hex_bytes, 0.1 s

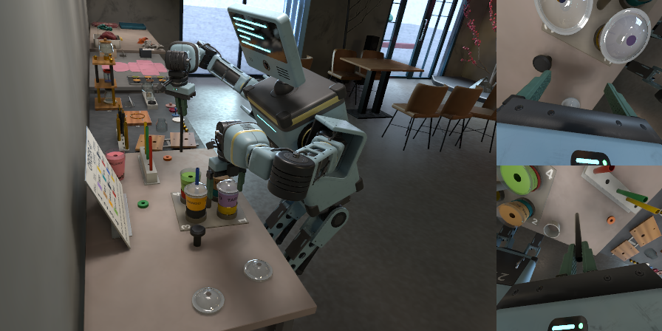R -213 482 1351, 8 98 18, -90 0 44, 12. L -13 614 1002, 0 100 1, 85 0 53, 101. Base. Camera 784, 5 46 89, 99 -10 0

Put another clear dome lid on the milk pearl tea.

8406E47B4813801853EBB70E76E85E800800800157800800800
